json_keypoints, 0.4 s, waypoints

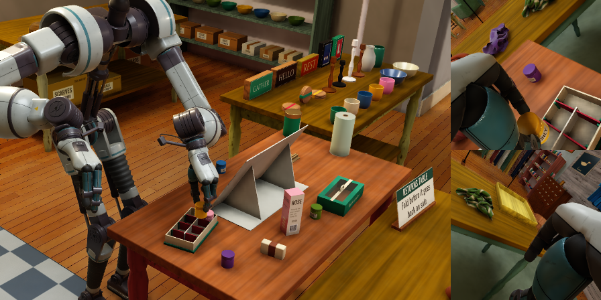R 614 -608 253, 27 -21 -94, 88 -35 33, 30, tips 21 23 153, 22 93 155, 8 54 93. L 686 -230 109, 3 -1 -100, -96 29 -3, 19, tips 22 -30 153, 23 -83 155, 9 -55 79. Base. Camera 1599 -1420 1039, -52 73 -44, 80 60 6
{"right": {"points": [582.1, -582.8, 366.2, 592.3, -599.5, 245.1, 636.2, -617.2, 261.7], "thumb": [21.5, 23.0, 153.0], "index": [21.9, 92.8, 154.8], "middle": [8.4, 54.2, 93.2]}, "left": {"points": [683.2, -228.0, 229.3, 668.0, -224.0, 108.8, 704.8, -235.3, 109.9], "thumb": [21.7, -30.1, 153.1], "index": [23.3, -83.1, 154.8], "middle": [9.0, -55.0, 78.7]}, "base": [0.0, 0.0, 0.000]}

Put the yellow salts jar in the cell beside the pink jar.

{"right": {"points": [581.9, -582.8, 366.1, 592.1, -599.4, 245.1, 636.0, -617.1, 261.6], "thumb": [21.3, 22.3, 153.1], "index": [21.8, 93.0, 154.8], "middle": [8.8, 54.3, 93.2]}, "left": {"points": [684.8, -227.6, 220.0, 677.2, -225.4, 99.7, 699.4, -231.8, 100.4], "thumb": [23.0, -40.9, 151.2], "index": [24.7, -72.7, 152.6], "middle": [9.0, -55.1, 78.7]}, "base": [-0.2, 0.2, 0.000]}
